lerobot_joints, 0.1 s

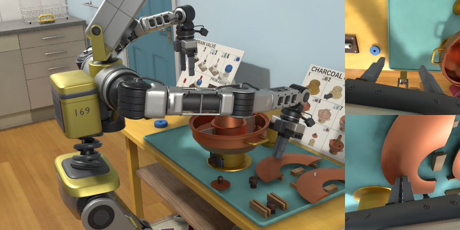R joints 81 15 -93 34 -86 103 13, 529 -216 44, -40 -6 -91, 12 -99 1, 4. L joints 107 45 -83 107 -72 104 -121, 400 176 269, 0 0 -100, -10 -100 0, 79. Torso joints 379. Base. Camera -314 -1312 712, 37 86 -35, 91 -42 -6
{"right_j1.pos": 80.9, "right_j2.pos": 15.1, "right_j3.pos": -93.0, "right_j4.pos": 34.4, "right_j5.pos": -85.7, "right_j6.pos": 103.3, "right_j7.pos": 12.7, "right_grip.pos": 4, "left_j1.pos": 107.3, "left_j2.pos": 45.1, "left_j3.pos": -83.5, "left_j4.pos": 106.6, "left_j5.pos": -72.4, "left_j6.pos": 104.1, "left_j7.pos": -121.0, "left_grip.pos": 71, "t1.pos": 378.9, "forward.pos": 0.0, "left.pos": 0.0, "turn_left.pos": 0.0}

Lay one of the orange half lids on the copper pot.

{"right_j1.pos": 82.0, "right_j2.pos": 16.2, "right_j3.pos": -92.8, "right_j4.pos": 35.8, "right_j5.pos": -85.5, "right_j6.pos": 104.3, "right_j7.pos": 13.0, "right_grip.pos": 0, "left_j1.pos": 107.3, "left_j2.pos": 45.1, "left_j3.pos": -83.4, "left_j4.pos": 106.7, "left_j5.pos": -72.4, "left_j6.pos": 104.1, "left_j7.pos": -121.0, "left_grip.pos": 71, "t1.pos": 378.9, "forward.pos": -0.1, "left.pos": 0.0, "turn_left.pos": 0.0}
